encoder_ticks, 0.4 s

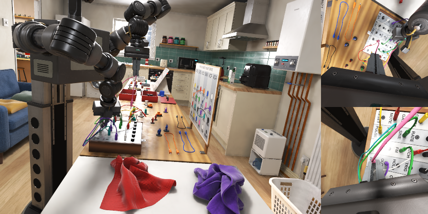R joints 92 23 -114 126 -51 6 49, 314 -88 883, -35 27 -90, 64 77 -2, 9. L joints 131 9 -102 122 -61 26 -23, 391 38 1117, 6 -6 -100, -76 -65 -1, 2. Torso joints 740. Base. Camera 908 -865 1215, -37 90 -23, 91 40 10
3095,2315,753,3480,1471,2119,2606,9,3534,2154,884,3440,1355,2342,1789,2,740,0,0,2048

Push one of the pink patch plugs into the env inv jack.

3079,2310,738,3465,1481,2105,2589,0,3535,2155,884,3438,1355,2345,1787,0,739,0,0,2048
